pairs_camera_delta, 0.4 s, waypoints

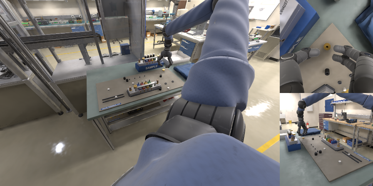R 264 -291 1048, 1 72 70, 89 31 -33, 36, tips 0 -30 159, 15 29 160, -15 28 160. Base. Head -48 44. Camera 585, 0 -72 -70

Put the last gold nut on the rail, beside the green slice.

position x=+1 y=+37 z=+35 rotation rx=+0.1 ry=+0.1 rz=+0.0 grip=-1 thumb thumb_x=+0 thumb_y=+0 thumb_z=+0 index index_x=+0 index_y=+0 index_z=+0 middle middle_x=+0 middle_y=+1 middle_z=+0 | base forward=+0 left=+0 turn_left=+0.0 | head pan=+0.1 tilt=+0.0
